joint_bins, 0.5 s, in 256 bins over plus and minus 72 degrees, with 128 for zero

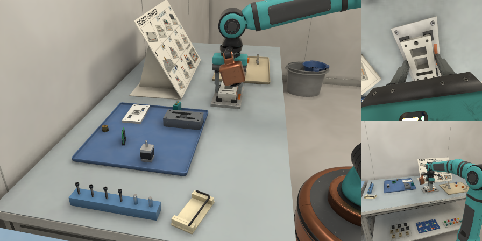R joints -19 -4 109 0 75 -85, 580 174 32, 0 0 -100, -97 -23 0, 66. Camera 254 1189 495, 39 -78 -48, -90 -44 -2

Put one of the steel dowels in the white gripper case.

127 127 122 128 135 128 154
